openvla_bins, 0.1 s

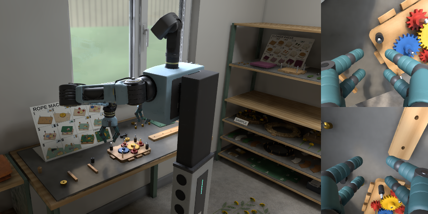R -103 83 1799, -4 94 34, 85 21 -48, 34, tips 18 -25 131, 19 25 131, -19 25 131, -19 -25 131. L -280 174 1562, -5 94 33, 98 -1 20, 31, tips 19 23 131, 19 -24 131, -19 -23 131, -19 23 131. Base. Camera 820, 4 -94 -34

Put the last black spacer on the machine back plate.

128 128 128 128 128 128 77 128 128 128 128 128 128 128 128 128 128 128 128 118 139 118 124 104 116 70 128 128 128 128 128 128 128 128 128 128 128 128 128 128 128
